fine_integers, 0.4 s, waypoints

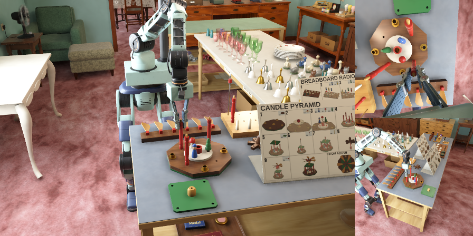R 607 107 147, 0 1 -100, 18 -98 -1, 16. Base. Camera 1815 -101 794, -88 14 -45, 17 99 -2
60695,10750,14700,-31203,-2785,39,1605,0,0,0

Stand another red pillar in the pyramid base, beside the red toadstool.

60696,10749,14696,-31268,-2790,117,3425,3,30,0
